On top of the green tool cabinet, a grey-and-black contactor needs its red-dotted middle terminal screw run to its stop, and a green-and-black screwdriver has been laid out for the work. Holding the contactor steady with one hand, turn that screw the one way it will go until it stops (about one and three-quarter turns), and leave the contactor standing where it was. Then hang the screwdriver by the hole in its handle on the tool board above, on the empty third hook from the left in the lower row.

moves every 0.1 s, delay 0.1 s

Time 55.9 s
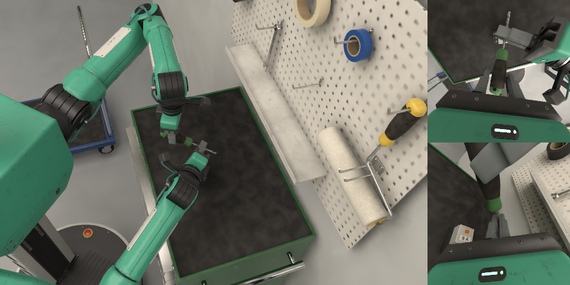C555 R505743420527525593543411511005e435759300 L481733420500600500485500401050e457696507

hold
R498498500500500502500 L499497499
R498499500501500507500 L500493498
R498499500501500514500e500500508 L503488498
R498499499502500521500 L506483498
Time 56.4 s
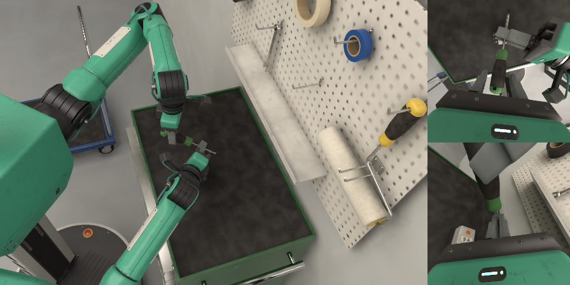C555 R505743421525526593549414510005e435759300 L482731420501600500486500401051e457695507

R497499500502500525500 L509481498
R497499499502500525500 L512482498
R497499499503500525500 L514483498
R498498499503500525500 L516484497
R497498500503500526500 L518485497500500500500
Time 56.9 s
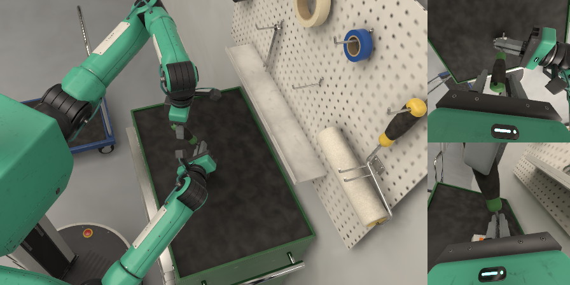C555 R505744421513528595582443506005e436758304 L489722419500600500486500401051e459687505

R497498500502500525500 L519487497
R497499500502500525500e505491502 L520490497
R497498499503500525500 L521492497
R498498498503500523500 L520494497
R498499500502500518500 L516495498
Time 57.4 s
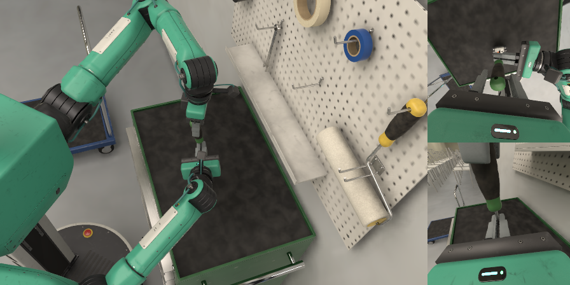C555 R504743421500525597599486504005e438756306 L500717417500600500486500401051e461678500

R498499500501500511500 L509497499
hold
L499499499
hold
hold
hold
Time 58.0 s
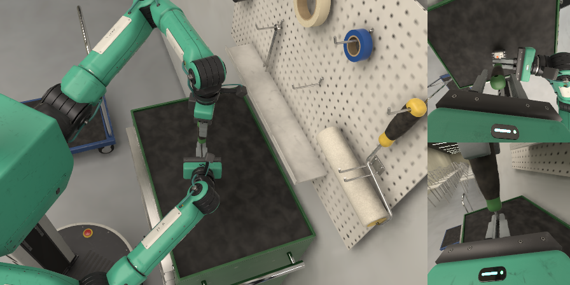C555 R504743421496522597600500504005e438756308 L504716416500600500486500401051e463675498

L497501500500497500500
L496503500500492500500
L496506499500487500500
L495508499500483500500
L495510500500482500500
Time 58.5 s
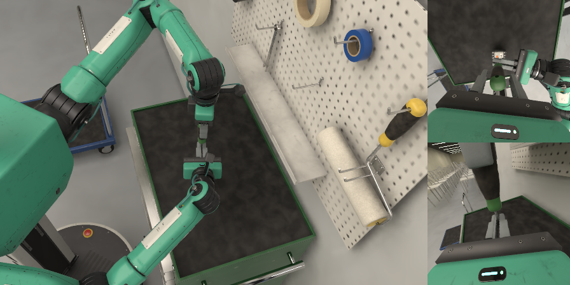C555 R504743421496523597600500504005e438756308 L503719416500600500500500400051e462675499

L495509500500482500500e502506500
L496507499501485501500e503504500
L497505499500490500500
L498502499500495500500
L497499500500498500500
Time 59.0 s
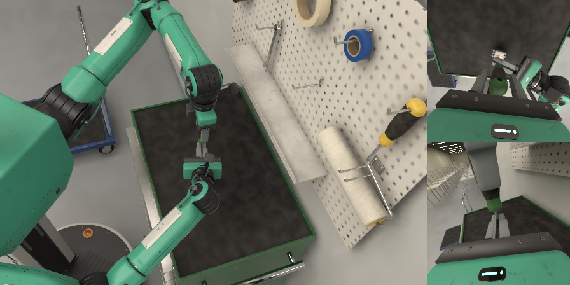C555 R504743421496522597600500504005e438756308 L502723416500600500525500403051e462677499

hold
L498499499
L499499499500500500460
L499499499500500500460
L498499500500500500460
L498499500500500500468
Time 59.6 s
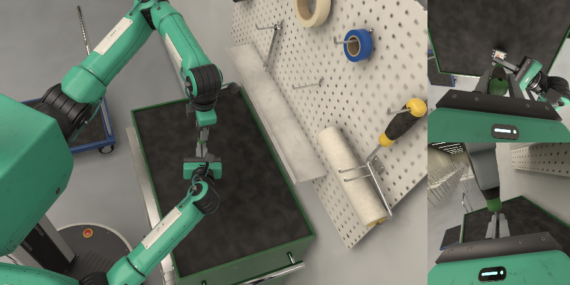C555 R504743421497522597600500504005e438756308 L502723416499600500526500404032e462677499

hold
hold
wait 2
R498498499500500500540
R498498499500500500540
R498498499500500500540
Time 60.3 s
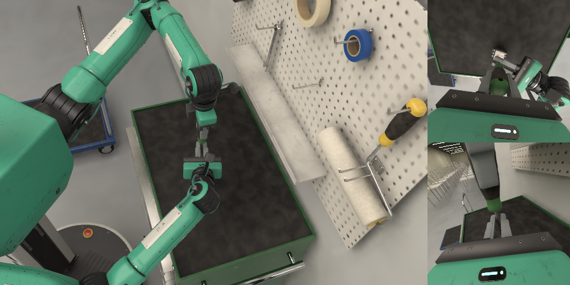C555 R504743421496523597600500504021e438756308 L502723417499600500526500404032e462678499

R499499499500500500540
R499499499500500500530
R498499500
hold
hold
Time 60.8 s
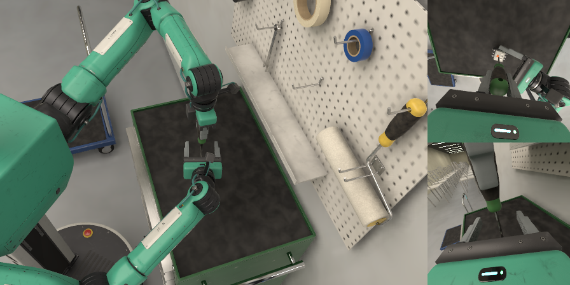C555 R504743421496523597600500504080e438755308 L502723417499600500526500404032e462678499

R499501497 L499499497
R500505492498499499500 L501500493500499499500
R501512484496498499500 L504502488500497499500
R503519475494497499500 L506504484500496500500
R504526470492496499500 L505504485500496500500
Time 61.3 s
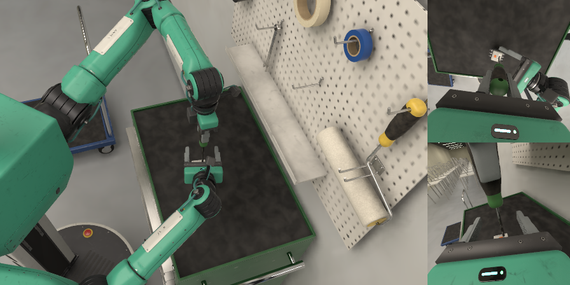C555 R504747416495527596600500505080e438755306 L503724413500600500529500404032e464675497

R504530470490495499500 L504503487500496499500
R503532476490495498500 L502501492
R501533486491496498500
R499530494493496499500
R497522499495497499500
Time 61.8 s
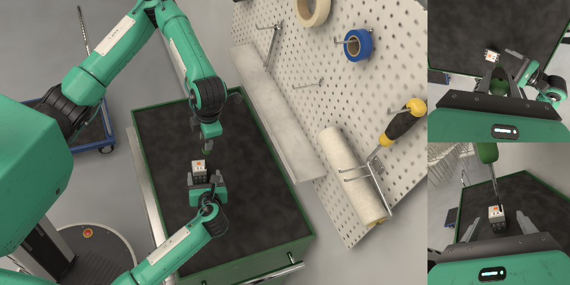C555 R506764405488542590599499513080e438754300 L505726409500600500533500406032e466670493

R497512501496499499500
R498504500498500500500
hold
hold
hold
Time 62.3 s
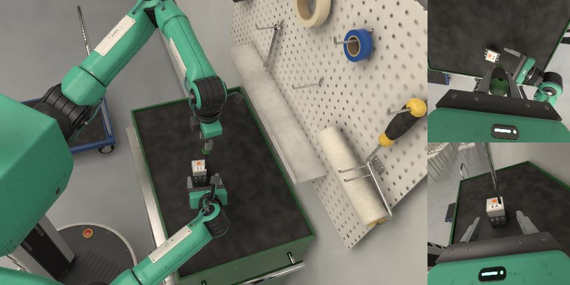C555 R506769405486546588599500515080e439754301 L505726409500600500533500406032e466670493

R498499500e504493499
Re508485493
Re510478489
Re511476490
Re510475491
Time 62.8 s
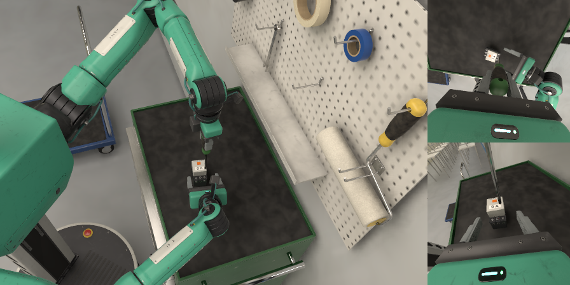C555 R506769405486546588599500515080e441749298 L505726409500600500533500406032e466670493

R498501500e509479495 L498499499500498500500
R497505503e504490501 L498500499500490500500
R495511507 L497502499500480500500
R492517512 L495504499500467500500
R491520515 L494505498500458500500e500496498
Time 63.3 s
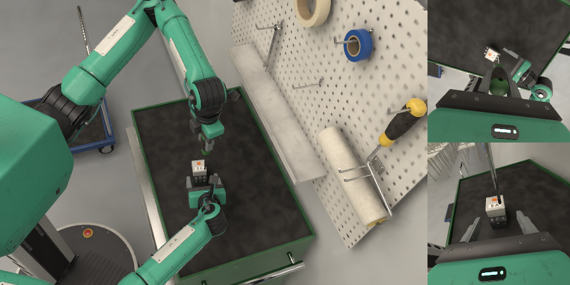C555 R505773407486546588599500515080e444741295 L505727409500600500552500415032e466669493

R492519516 L494505497500454500500e500496498
R494515515 L494506497500452500500e500495498
R495510512 L494506498500452500500e499494498
R496505509 L495506498500454500500e500494497
R498502504 L495507498500463500500
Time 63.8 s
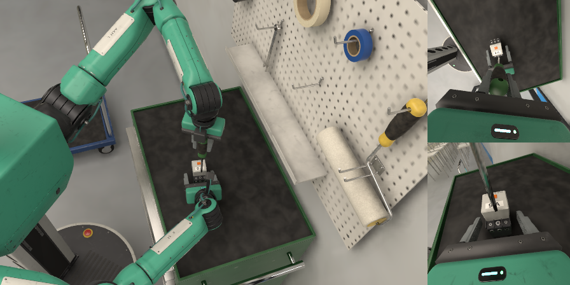C555 R503781415486546588599500516080e443746302 L503731408500600500599500484032e465667492

L496508498500474500500
L497507499500487500500
L498504499500496500500
hold
L498500500
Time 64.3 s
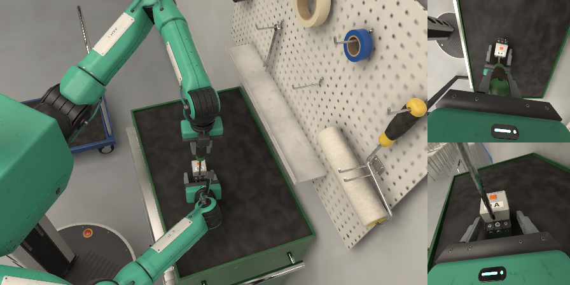C555 R503782416486546588599500515080e443746304 L502734407500600500599500516032e465665492

hold
hold
R498498499500501500460 L499498499
R498499499500501500460
R498499499500500500460
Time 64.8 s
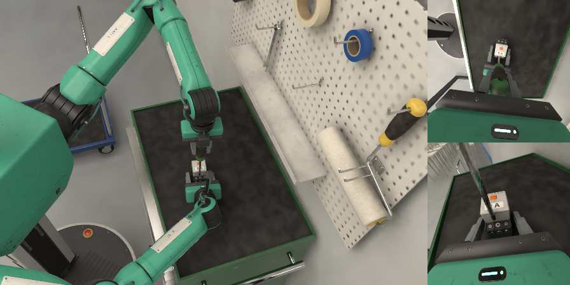C555 R503781416487546588599500515056e443746303 L502735408500600500599500516032e465665492

R498499499500499500460
R498499500500500500490
R499499500500500500490
R499499499500500500490
hold
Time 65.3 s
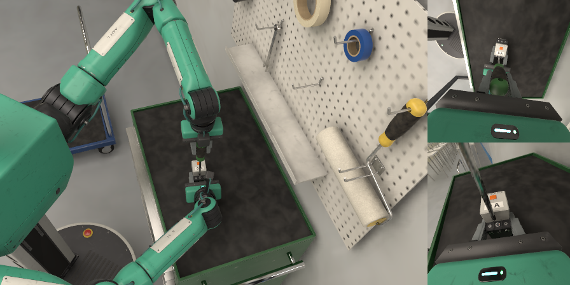C555 R503781416487546588599500515045e443746303 L502735407500600500599500516032e465665492

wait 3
L499501499
R498499500 L500503499
L500505499500501500500
L501506499500502500500
L500506499
